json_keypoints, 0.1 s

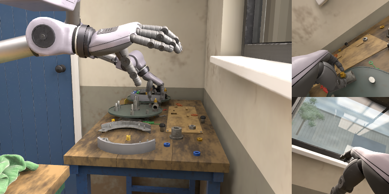R 381 -255 310, 70 26 -67, 71 -17 68, 96, tips 15 -12 123, 26 105 124, 5 106 125, -16 106 122, -40 102 103. L 328 453 89, -1 -1 -100, -99 -12 1, 12, tips 15 -28 124, 22 -66 126, 5 -43 74, -11 -40 66, -27 -38 59. Base. Camera 423 -826 346, -11 98 -19, 99 11 0
{"right": {"points": [296.9, -286.7, 389.8, 339.3, -245.4, 270.4, 422.0, -265.1, 349.3], "thumb": [15.0, -12.1, 123.1], "index": [25.9, 105.4, 124.4], "middle": [5.0, 106.3, 125.3], "ring": [-16.1, 106.2, 121.7], "little": [-39.7, 102.0, 103.2]}, "left": {"points": [329.8, 454.0, 208.6, 312.8, 451.2, 88.8, 344.1, 455.0, 88.4], "thumb": [15.2, -28.1, 124.3], "index": [22.1, -65.6, 125.9], "middle": [5.0, -43.5, 74.2], "ring": [-11.3, -40.0, 66.0], "little": [-27.1, -37.7, 59.5]}, "base": [0.0, 0.0, 0.000]}

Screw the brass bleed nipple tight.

{"right": {"points": [296.9, -287.1, 389.9, 339.4, -245.8, 270.5, 422.1, -265.5, 349.5]}, "left": {"points": [327.9, 452.2, 208.6, 315.0, 442.9, 88.6, 340.4, 461.3, 88.6], "thumb": [15.4, -28.2, 124.3], "index": [21.7, -66.0, 125.9], "middle": [5.0, -43.5, 74.3], "ring": [-11.4, -39.7, 65.7], "little": [-27.3, -37.1, 58.8]}}
